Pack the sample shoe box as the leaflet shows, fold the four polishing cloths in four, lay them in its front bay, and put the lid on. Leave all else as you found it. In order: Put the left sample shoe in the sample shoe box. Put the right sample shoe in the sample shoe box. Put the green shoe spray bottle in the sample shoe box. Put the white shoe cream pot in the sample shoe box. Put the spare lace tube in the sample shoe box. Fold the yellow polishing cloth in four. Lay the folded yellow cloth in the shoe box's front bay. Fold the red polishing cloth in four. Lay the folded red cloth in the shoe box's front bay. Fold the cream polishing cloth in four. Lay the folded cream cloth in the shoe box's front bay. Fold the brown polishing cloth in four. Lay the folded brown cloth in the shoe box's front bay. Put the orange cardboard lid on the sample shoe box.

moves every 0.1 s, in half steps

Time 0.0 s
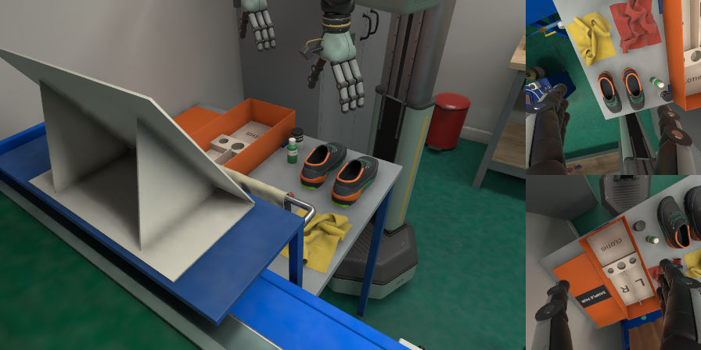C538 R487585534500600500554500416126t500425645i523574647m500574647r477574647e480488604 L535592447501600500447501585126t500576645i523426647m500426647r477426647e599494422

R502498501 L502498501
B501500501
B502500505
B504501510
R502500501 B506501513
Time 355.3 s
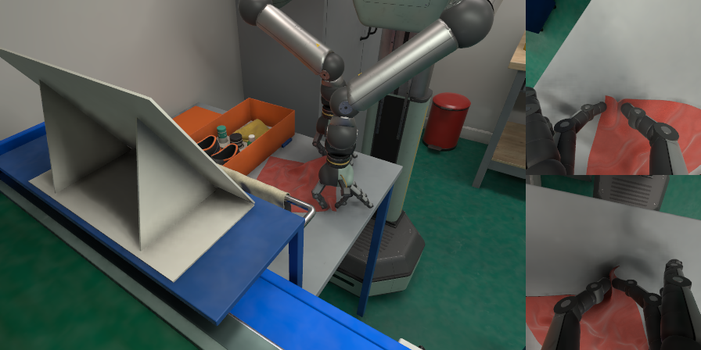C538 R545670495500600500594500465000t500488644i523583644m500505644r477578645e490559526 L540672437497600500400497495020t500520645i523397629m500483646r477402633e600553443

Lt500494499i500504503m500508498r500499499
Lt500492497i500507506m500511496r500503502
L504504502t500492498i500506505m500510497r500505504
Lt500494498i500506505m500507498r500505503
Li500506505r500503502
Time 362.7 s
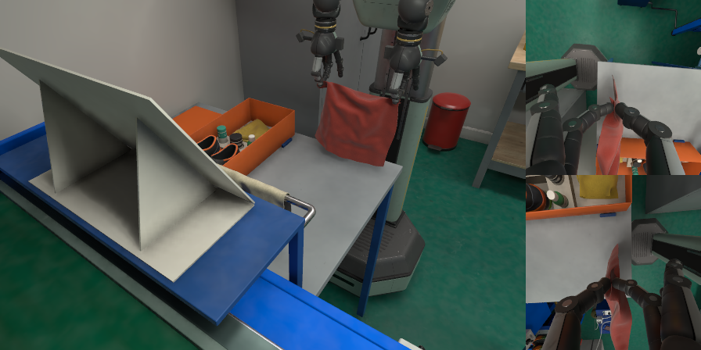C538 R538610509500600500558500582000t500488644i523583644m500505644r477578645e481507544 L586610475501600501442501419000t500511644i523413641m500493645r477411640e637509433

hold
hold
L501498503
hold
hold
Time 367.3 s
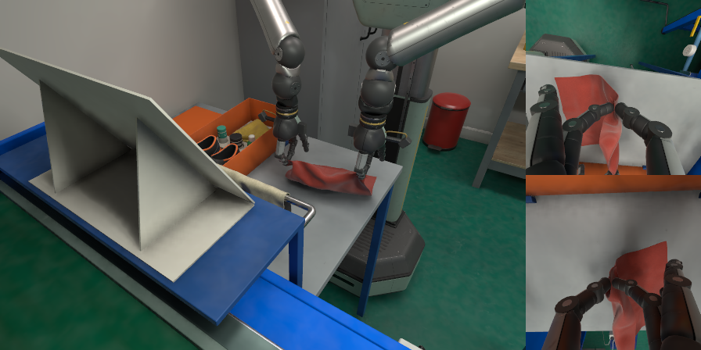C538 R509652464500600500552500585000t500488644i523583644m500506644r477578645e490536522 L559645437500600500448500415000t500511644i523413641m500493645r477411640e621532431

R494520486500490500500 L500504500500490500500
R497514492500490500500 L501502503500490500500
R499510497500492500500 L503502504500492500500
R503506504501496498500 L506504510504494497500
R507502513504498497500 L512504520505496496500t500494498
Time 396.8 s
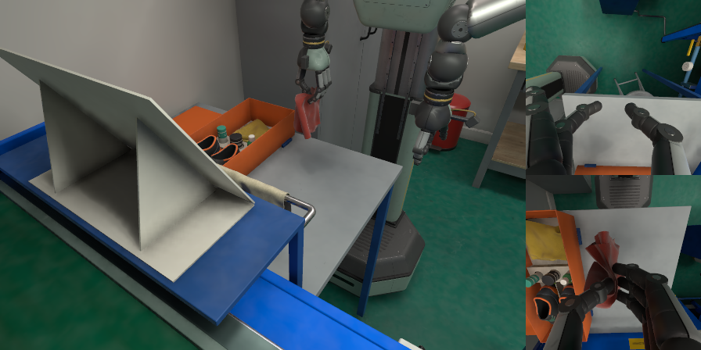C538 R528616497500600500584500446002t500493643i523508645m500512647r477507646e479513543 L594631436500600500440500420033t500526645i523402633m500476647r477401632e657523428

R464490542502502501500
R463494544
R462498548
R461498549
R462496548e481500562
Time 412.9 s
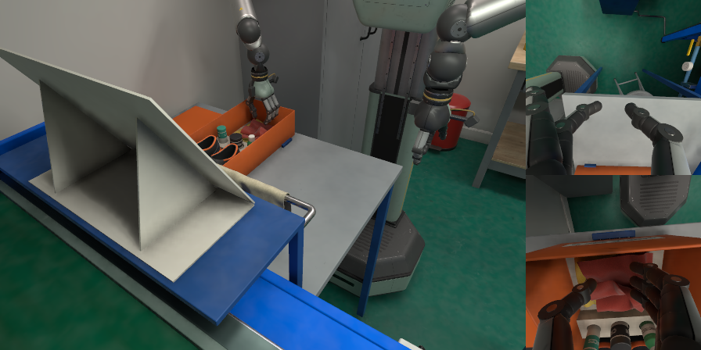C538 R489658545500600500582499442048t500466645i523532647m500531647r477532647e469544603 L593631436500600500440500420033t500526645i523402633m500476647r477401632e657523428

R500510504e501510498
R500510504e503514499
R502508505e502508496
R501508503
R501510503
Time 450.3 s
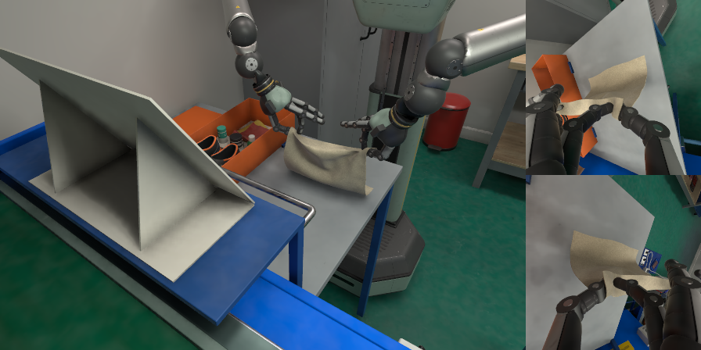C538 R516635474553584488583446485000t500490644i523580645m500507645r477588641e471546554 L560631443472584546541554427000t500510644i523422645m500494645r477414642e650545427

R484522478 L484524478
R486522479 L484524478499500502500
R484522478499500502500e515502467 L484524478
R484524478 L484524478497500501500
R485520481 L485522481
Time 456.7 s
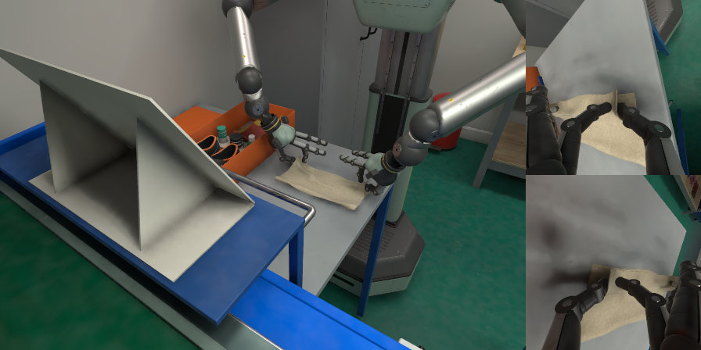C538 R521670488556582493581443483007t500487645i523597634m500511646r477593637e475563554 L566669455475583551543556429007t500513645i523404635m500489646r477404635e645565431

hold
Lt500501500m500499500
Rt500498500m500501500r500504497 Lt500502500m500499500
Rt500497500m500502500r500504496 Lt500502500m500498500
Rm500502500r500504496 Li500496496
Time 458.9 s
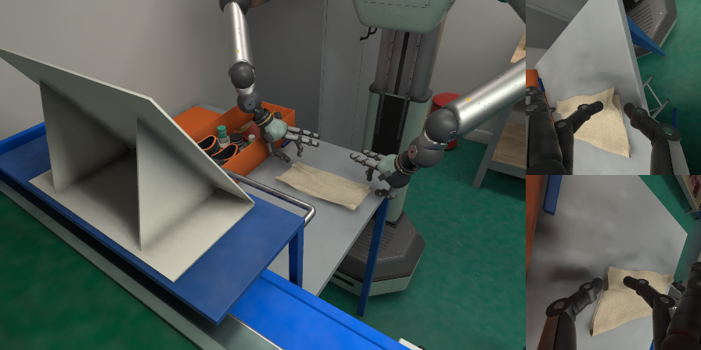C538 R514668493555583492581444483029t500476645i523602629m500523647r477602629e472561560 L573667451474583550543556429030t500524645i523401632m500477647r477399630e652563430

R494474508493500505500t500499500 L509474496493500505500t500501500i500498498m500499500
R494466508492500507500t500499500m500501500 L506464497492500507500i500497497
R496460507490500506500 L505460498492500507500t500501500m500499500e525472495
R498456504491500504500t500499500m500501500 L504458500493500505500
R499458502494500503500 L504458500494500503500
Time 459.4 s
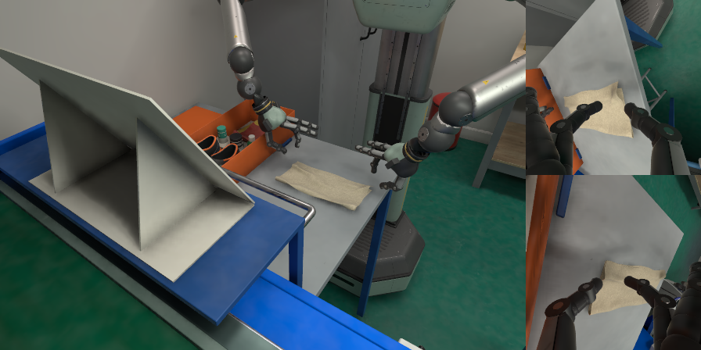C538 R512659494551585485584447487031t500475645i523602629m500524647r477602629e469556569 L575658449469585543540553425032t500525645i523398629m500476647r477399630e660557429

R499466502496500503500 L503466499496500503500
R500476500496500503500 L503476499496500503500
R502486501 L500486500
R502494501
hold
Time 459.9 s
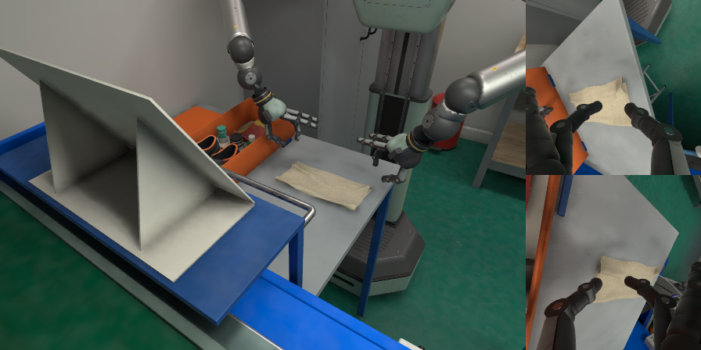C538 R512653494549585483585449489032t500474645i523602629m500524647r477602629e468553572 L575653449468585541539551423032t500526645i523397629m500476647r477399630e663554429

hold
R508498493503504504500t500499500m500501500 L505494498497504501500
R515498483505506507500e505498473 L508490493494510499500
R525498474506510510500t500498500m500502500e506494458 L512486486489514499500
R530500468509512514500t500499500m500501500e510496451 L515484483485518499500
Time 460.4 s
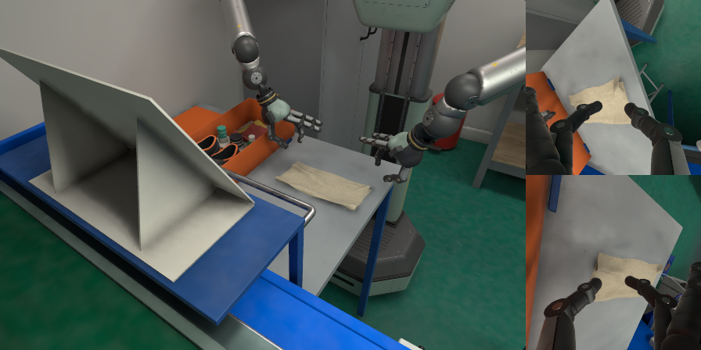C538 R515653490545588484587453483034t500473645i523602629m500525647r477602629e469552567 L576651447471587539534548419032t500526645i523397629m500476647r477399630e663552429

R536500462510514516500t500497500m500503500 L518480482482520500500
R537500459511518517500t500499500m500501500 L519476481482522500500
R536502460513518518500t500496500m500504500 L519476481480524499500
R536502462513518518500t500499500m500500499 L517476480480524499500
R533502463511518517500t500496500m500503500 L516476481480524499500
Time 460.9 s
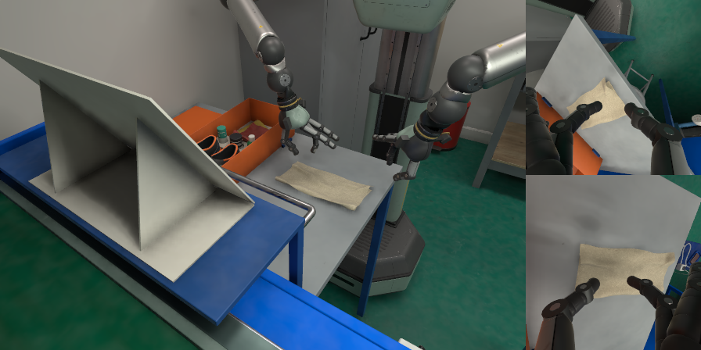C538 R524654479528595489589470465040t500470645i523602629m500528647r477603629e474553549 L581646441478593529515532407032t500526645i523397629m500476647r477399630e664545428

R531504467511516517500t500499500m500501500 L515476483480524499500
R529504470511516517500t500496500m500504500 L517478484481524497500
R527504474510516516500t500499500m500501500 L517478484483524498500
R525510474507512513500t500496500m500504500 L515476485484524496500
R524516476504508509500t500499500m500501500 L514476487486524493500
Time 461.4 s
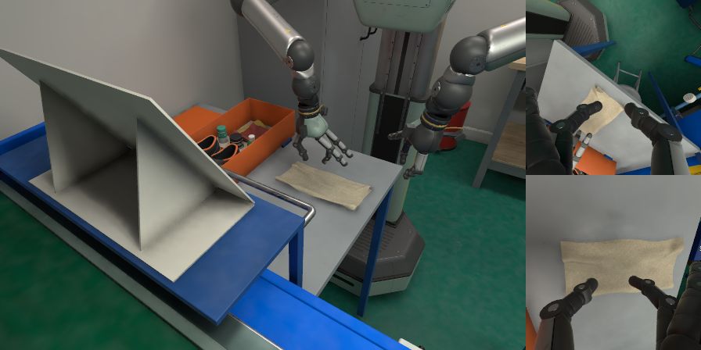C538 R531656471513599495586487450045t500468645i523602629m500531647r477603629e485555531 L586640435485597517493516402032t500526645i523397629m500476647r477399630e664539428

R520522479503506508500t500496500m500504500 L511478488487526491500
R519528481503506508500t500499500m500501500 L511478488487526491500
R518532482503506508500t500497500m500503500e541512460 L513476489486526493500
R517536484503504508500t500499500m500501500 L514478490486526493500
R515534485502504505500t500497500m500503500 L512480490489524492500e483476498
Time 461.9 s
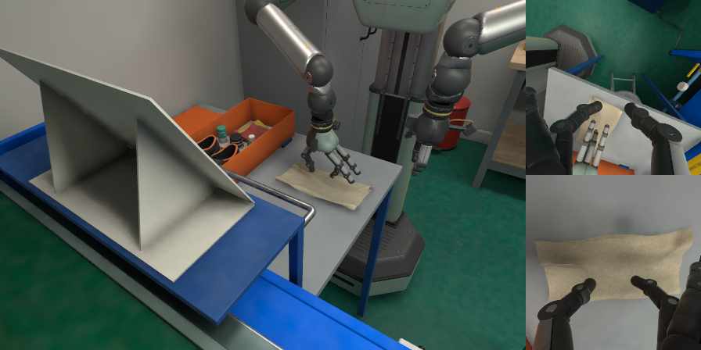C538 R536665465505600498583495445051t500465645i523602629m500534647r477603629e495558520 L590634431495600507469505405032t500526645i523397629m500476647r477399630e661534427

R514534490502504505500m500502500 L509480491489520492500e483476498
R510526494502504505500 L507484495489516494500e487484500
R506518497 L503490499493512496500
R502510501499502502500 L502494501
hold
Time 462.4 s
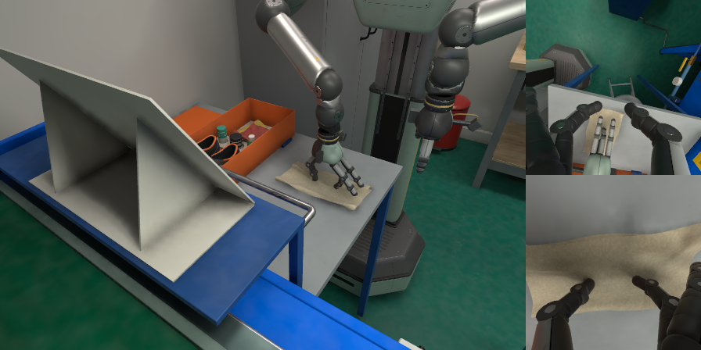C538 R539671462501600499582499443055t500463645i523602629m500535647r477603629e502563516 L591631428500600500457500410032t500526645i523397629m500476647r477399630e658530427

hold
hold
hold
hold
R498498504
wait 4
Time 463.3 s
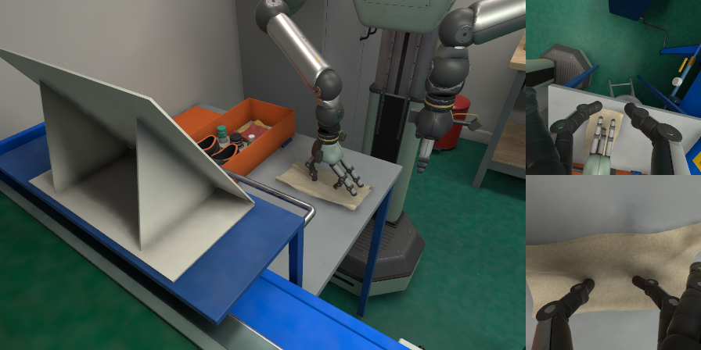C538 R538671462501600499582498443055t500463645i523602629m500535647r477603629e501563517 L591631428500600500457500410032t500526645i523397629m500476647r477399630e658530427

R499502502
R498504504
R500504504
R501504503
R501504503
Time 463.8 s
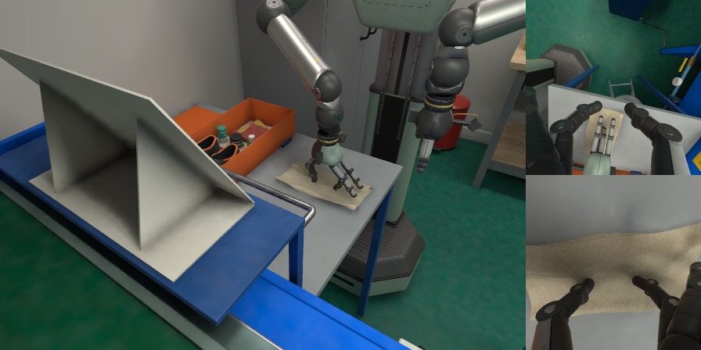C538 R539673462501600499582499443055t500462645i523602629m500535647r477603629e502563517 L591631429500600500457500410032t500526645i523397629m500476647r477399630e658530427

R500506504
hold
R498504504
hold
hold
Rm500501500
hold
Rt500500499
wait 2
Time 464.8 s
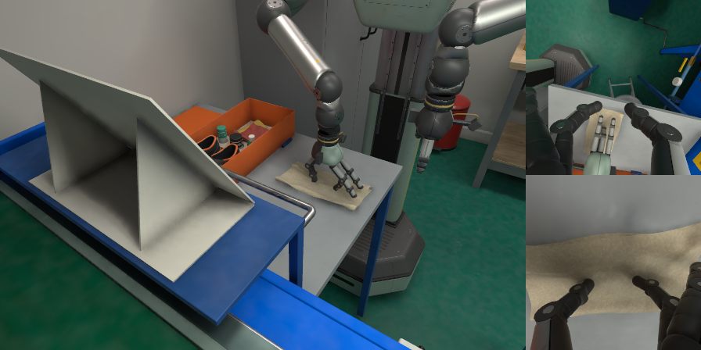C538 R538673462501600499582499443056t500462644i523602629m500536646r477603629e502563516 L591631429500600500457500410032t500526645i523397629m500476647r477399630e658530427

Rt500502500m500498500
Rt500506500i500498502m500491499r500497503
Rt500510499i500494505m500485497r500495505
Rt500512499m500483497r500494505
R501502503t500512498i500494505m500487497r500494505
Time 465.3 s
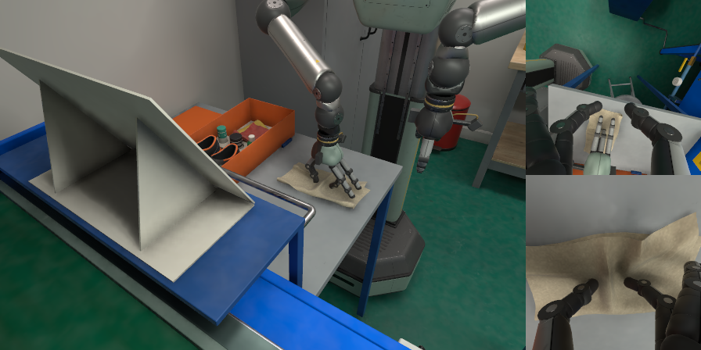C538 R538673462501600499582499443032t500471643i523597634m500521644r477597634e502563516 L591631429500600500457500410032t500526645i523397629m500476647r477399630e658530427

Rt500508500i500494505m500494500r500494505
Rt500504500i500496503m500499501r500497503
Rt500498501i500501499m500506502r500502499
Rt500494502i500504496m500511503r500504496
Rt500493502i500507494m500511502r500504496
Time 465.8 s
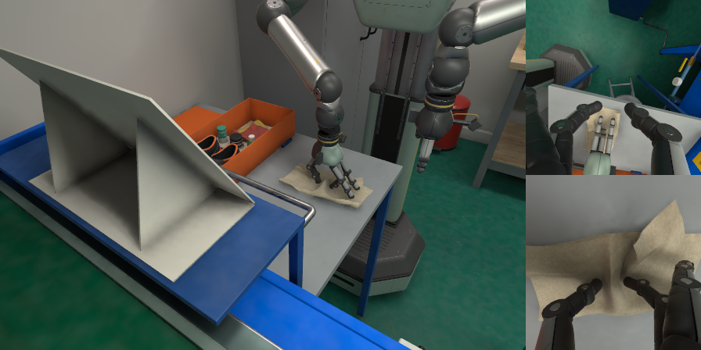C538 R539673462501600499582499443032t500474644i523593637m500524646r477596635e502564516 L591631429500600500457500410032t500526645i523397629m500476647r477399630e658530427

Rt500492502i500506495m500508501r500507494
Rt500492502m500506501
Rm500505501
R497504505t500493501m500504501
Rt500495501m500501500
R497504505
Rt500501501i500509493m500497500
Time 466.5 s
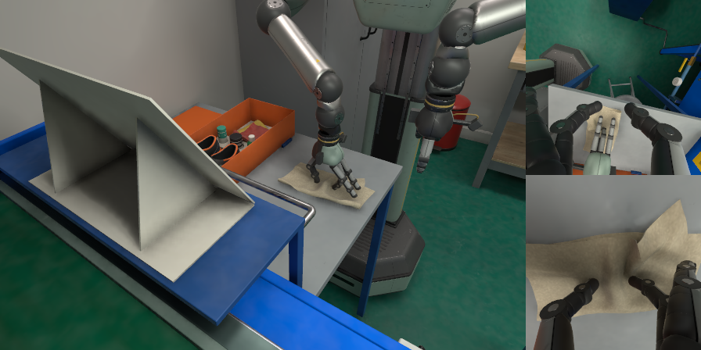C538 R539673462501600499582499443043t500470645i523594636m500530646r477602629e502563516 L591631429500600500457500410032t500526645i523397629m500476647r477399630e658530427

Rt500503500i500508493m500495499r500499501
Rt500507498i500504497m500488497r500495504
R498502504t500511497i500498502m500483495r500494505
Rt500511497i500495504m500486496r500494505
R501502503t500509499i500494505m500490498r500494505
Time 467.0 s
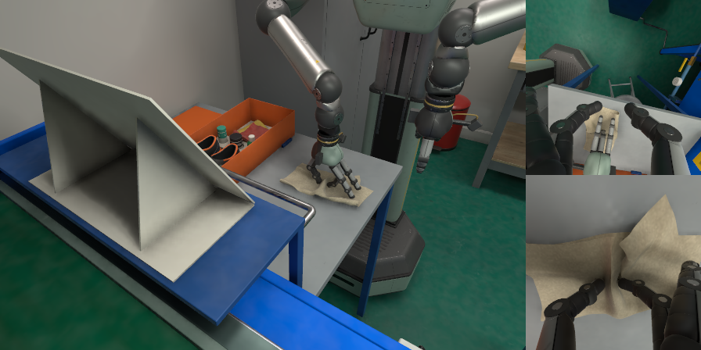C538 R538673462501600499582499443016t500480642i523595636m500513642r477596634e502564516 L591631428500600500457500410032t500526645i523397629m500476647r477399630e658530427

Ri500494504m500497501r500494505
Rt500502501m500501502r500493505
R498502504i500497502m500503502r500497502
Rt500499502i500498501m500503502r500500499
Ri500499500m500503502
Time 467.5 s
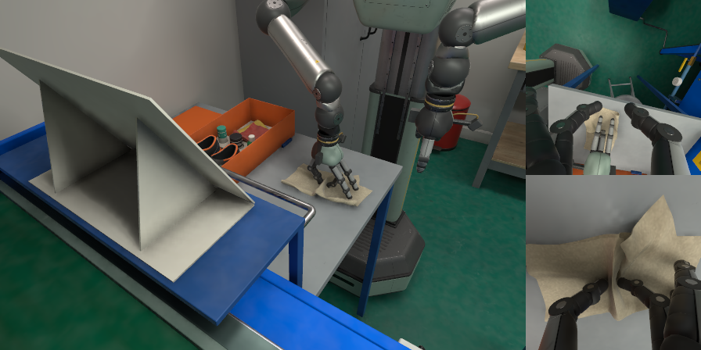C538 R538673462501600499582499443012t500484643i523589640m500513644r477590639e502564517 L591631429500600500457500410032t500526645i523397629m500476647r477399630e658530427

R501504503i500502498r500501499
Rt500498501i500504497m500503501r500502499
R499504502t500495501i500508495m500505501r500506496
Rt500493502i500510493m500507502r500509493
R498502504t500492502i500510492m500508502r500509492
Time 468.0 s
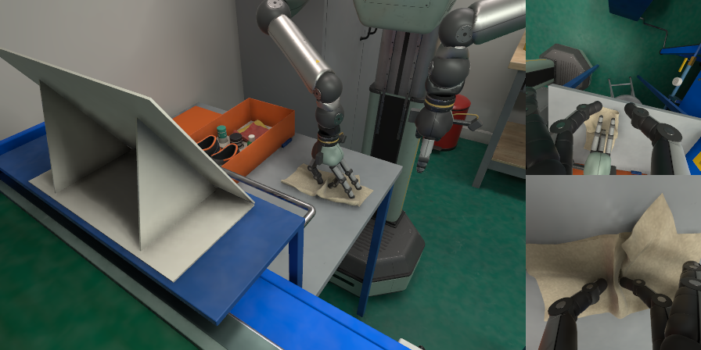C538 R539673462501600499582499443018t500482643i523599633m500517646r477598633e502564516 L591631429500600500457500410032t500526645i523397629m500476647r477399630e658530427

Rt500492502m500508501
Rt500492502m500507501
Rt500493502m500506501r500502499
Rt500493502r500500501
R500504504t500498501m500500501r500500501
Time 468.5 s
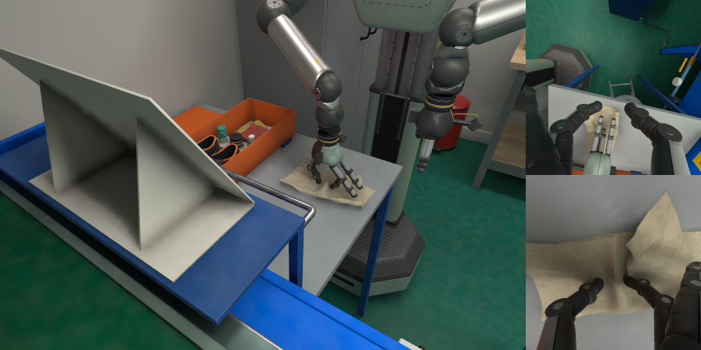C538 R539673462501600499582499443030t500477644i523601631m500524646r477603629e502563517 L591631429500600500457500410032t500526645i523397629m500476647r477399630e658530427

Rt500503499i500500499m500493498r500498502
Rt500508498i500497502m500486496r500495504
R498502504t500510497i500494505m500484495r500493506
Rt500509498i500494504r500493505
R501502503t500508499i500496503m500492498r500494505
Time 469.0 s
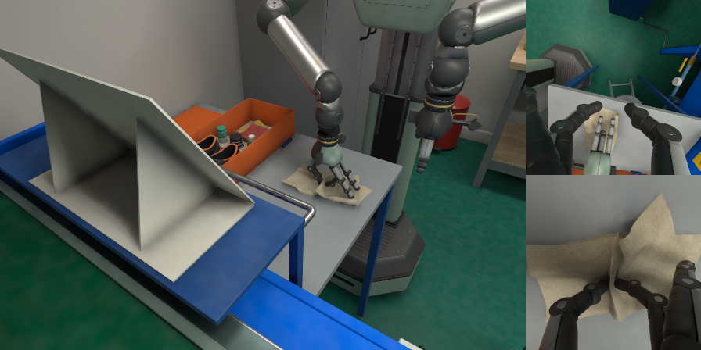C538 R538673462501600499582499443005t500486642i523591638m500508642r477595636e502564517 L591631428500600500457500410032t500526645i523397629m500476647r477399630e658530427

Rt500504500i500497502m500498500r500493505
R500502504t500501501m500501502r500493504
Rm500503502r500496502
Rt500499501i500504497m500504502r500498501
Rt500498502r500502499
Rt500496502i500508494m500504502r500507496
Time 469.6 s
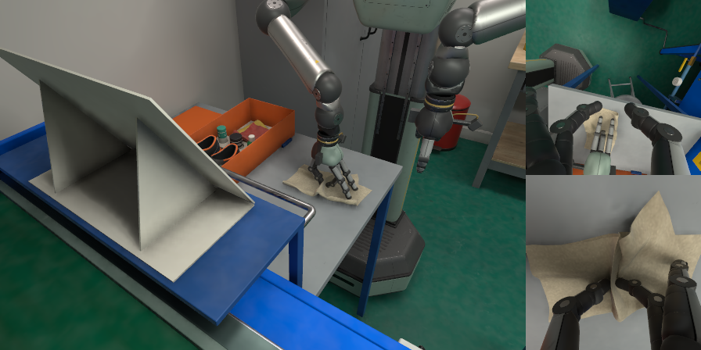C538 R538673462501600499582499443005t500488642i523588641m500511644r477589639e502564517 L591631429500600500457500410032t500526645i523397629m500476647r477399630e658530427

Ri500514489m500504502r500512491
Rt500495502i500513490m500504502
Rt500496502i500511491m500503501r500507494
Rt500500501i500506495m500496499r500505496
Rt500504499i500499500m500490497r500501499
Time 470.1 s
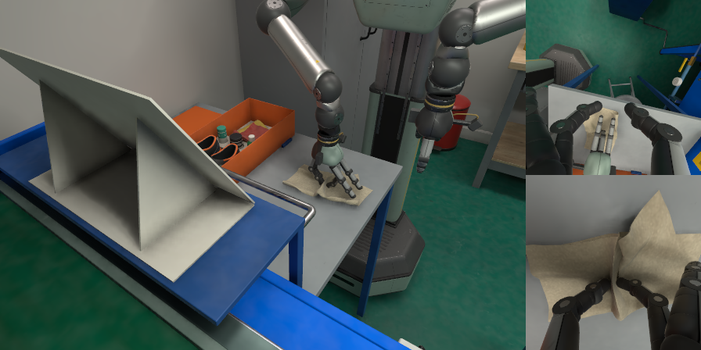C538 R539673462501600499582499443005t500487643i523600631m500510645r477600631e502564517 L591631429500600500457500410032t500526645i523397629m500476647r477399630e658530427

Rt500506498i500495504m500487495r500495504
Rt500506498i500494505r500493506
R501502503t500506498i500494505m500490496r500494505
Ri500493505r500494505
hold
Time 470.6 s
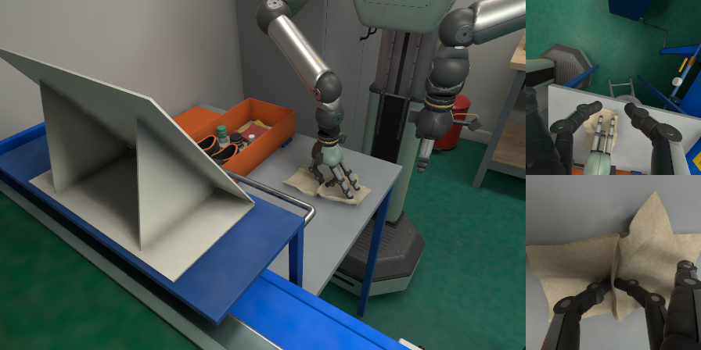C538 R539673462501600499582499443001t500489642i523591639m500507644r477591639e502564517 L591631428500600500457500410032t500526645i523397629m500476647r477399630e658530427

Rr500497502
R498504504i500496502
Ri500496502
Ri500496502r500501499
Ri500495503
Ri500495503
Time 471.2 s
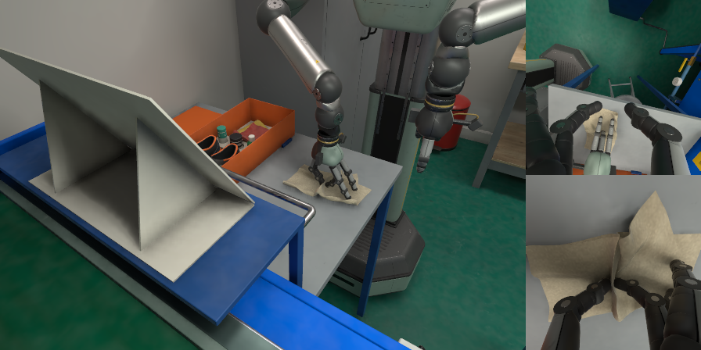C538 R539673462501600499582499443001t500489642i523584642m500507644r477585642e502564517 L591631429500600500457500410032t500526645i523397629m500476647r477399630e658530427

Ri500496502
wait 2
Rt500505499i500502499m500492497r500506496
Rt500501500i500511494m500498499
R500502504t500494502i500517489m500507502r500512491
Rt500492502i500516489m500509502r500518486
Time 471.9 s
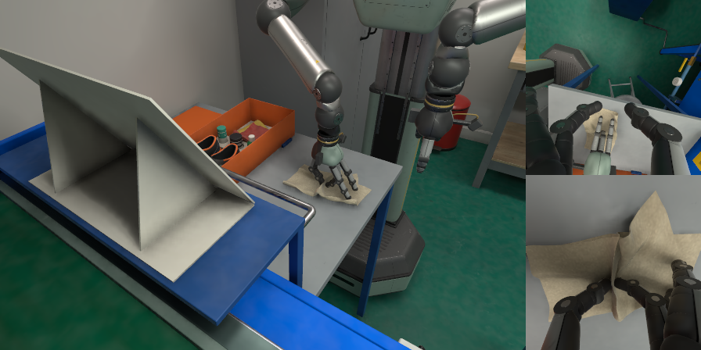C538 R539673462501600499582499443003t500489643i523590639m500509645r477587641e502564517 L591631429500600500457500410032t500526645i523397629m500476647r477399630e658530427

Rt500491503i500513490m500510503
R498504504t500491503m500509502r500511491
Rt500490503m500510502r500504496
R497504505t500489503m500509502r500502498
R497504505m500508502
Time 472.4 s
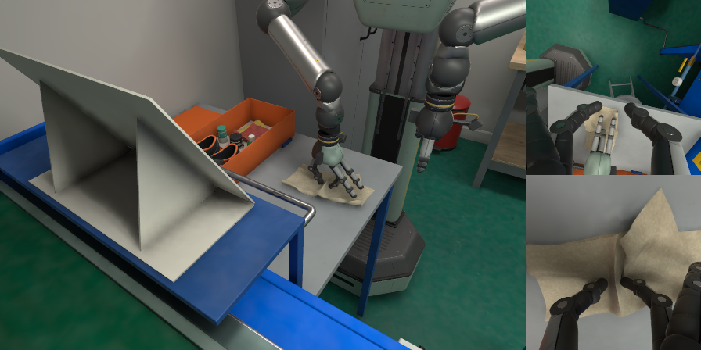C538 R539673462501600499582498443019t500482644i523602630m500519646r477601630e502564517 L591631429500600500457500410032t500526645i523397629m500476647r477399630e658530427

Rt500491502m500506501
R498504504t500490502m500506501
hold
R499504506t500490501m500506500
Rt500491501
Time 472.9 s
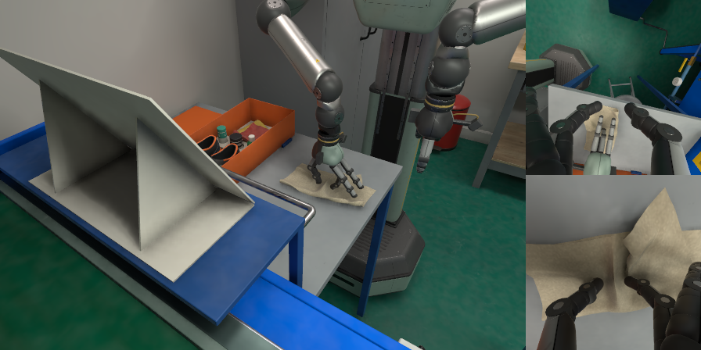C538 R539673462501600499582499443031t500476645i523602630m500524647r477602629e502563516 L591631428500600500457500410032t500526645i523397629m500476647r477399630e658530427

R497502505t500490501m500506500
Rm500504500
R498504504t500491501m500504500
Rt500497500m500500499
Rt500506499i500499501m500491498r500498502
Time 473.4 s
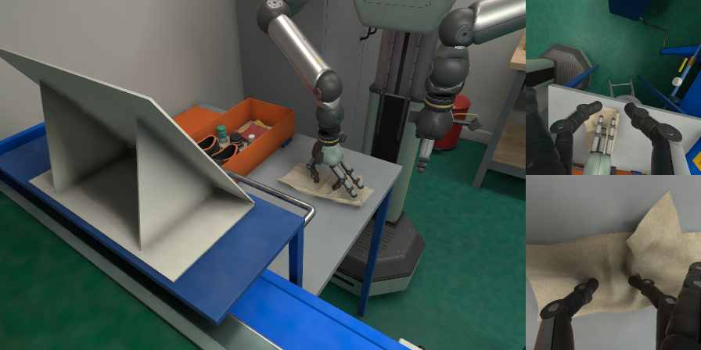C538 R539673462501600499582499443043t500469645i523602630m500530647r477602629e502564516 L591631429500600500457500410032t500526645i523397629m500476647r477399630e658530427

Rt500512497i500496504m500484496r500494505
Rt500513497i500492506m500483496
Rt500511498i500493506m500488497r500494505
Rt500505499m500495499r500497502
R501502503t500498501i500502498m500505502r500501499
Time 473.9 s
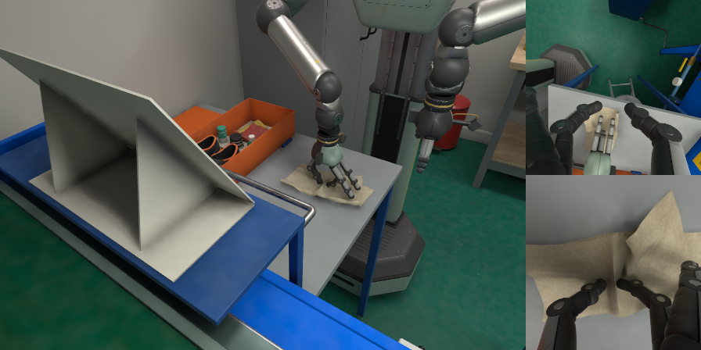C538 R538673462501600499582499443012t500482642i523595635m500511642r477596635e502564517 L591631428500600500457500410032t500526645i523397629m500476647r477399630e658530427

Rt500491502i500506495m500514504r500506495
R500502504t500489503i500508493m500515504r500507494
Rt500488503m500512503
Rt500489503i500504496m500509502
Rt500489502m500508501
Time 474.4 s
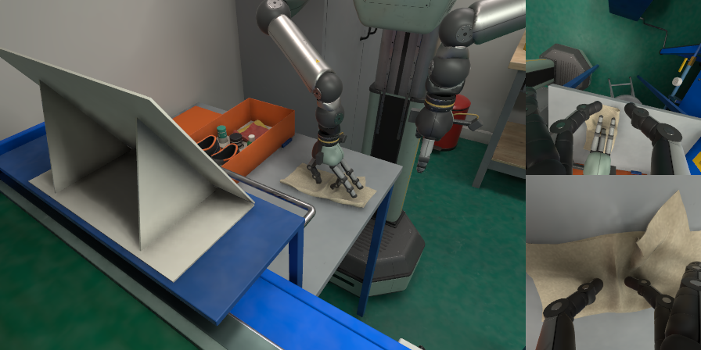C538 R539673462501600499582498443032t500475644i523601631m500524646r477602630e502564517 L591631429500600500457500410032t500526645i523397629m500476647r477399630e658530427

Rt500489502i500503497m500508501
Rt500489502
Rm500505501
Rt500489502m500506501
Rt500489502
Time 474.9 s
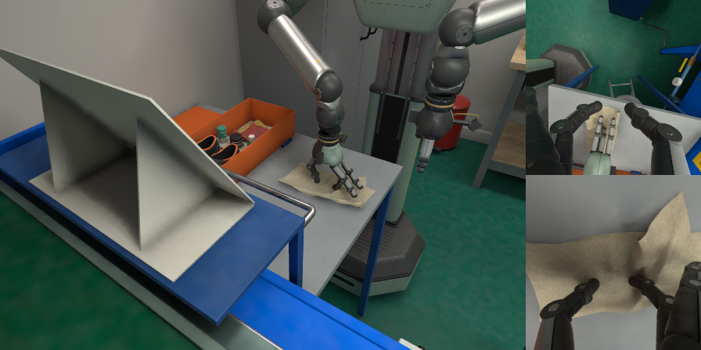C538 R539673462501600499582499443043t500470645i523601631m500530647r477602629e502564516 L591631429500600500457500410032t500526645i523397629m500476647r477399630e658530427

R497504505t500488501m500507500
Rt500489501
Rt500489500m500506500
R497504505
R497502505t500491500m500505500
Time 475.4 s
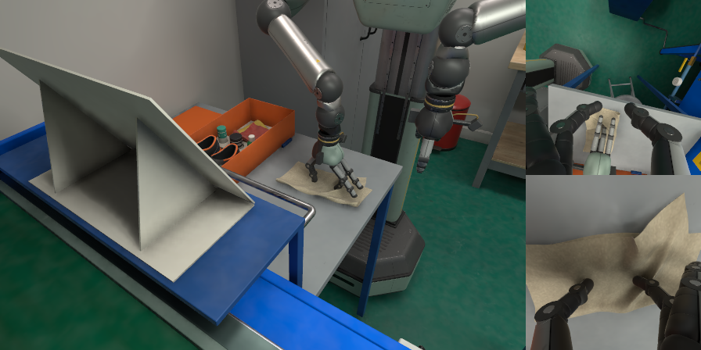C538 R539673462501600499582499443058t500461645i523601631m500536647r477602629e502564516 L591631428500600500457500410032t500526645i523397629m500476647r477399630e658530427

Rt500501500i500501499m500496500
R498504504t500509499i500499501m500488498r500496503
Rt500515498i500496504m500481496r500494505
Rt500513498i500493505m500486497r500494505
R501502503t500509499i500493506m500494499r500494505
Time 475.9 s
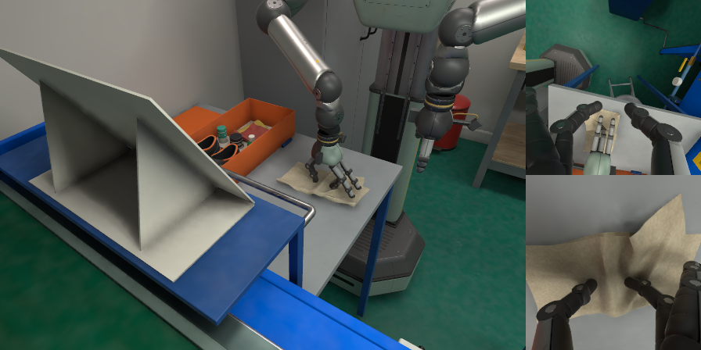C538 R538673462501600499582499442035t500469644i523596635m500521644r477597633e502564517 L591631429500600500457500410032t500526645i523397629m500476647r477399630e658530427

Rt500494502i500507494m500513503r500505496
Rt500489502m500516503
R501502503t500487502
Rt500488501i500503497m500508500
Rt500490501m500505501
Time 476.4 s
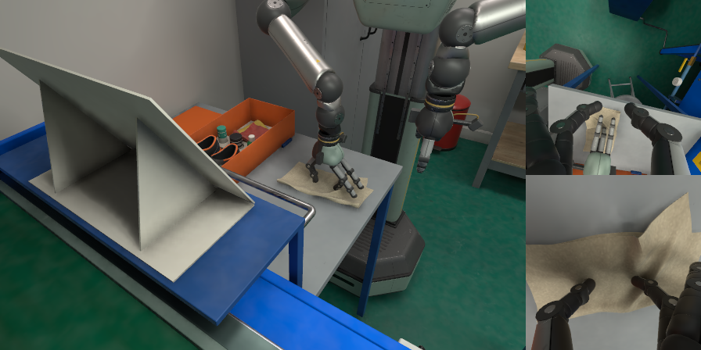C538 R539673462501600499582499443054t500463645i523602629m500535646r477602630e502564516 L592631428500600500457500410032t500526645i523397629m500476647r477399630e658530427

Rt500492501m500504501
hold
Rm500503500
hold
Rt500496500 L500500504500504500500
Rt500497500 L500502509497508501500t500499500m500501500
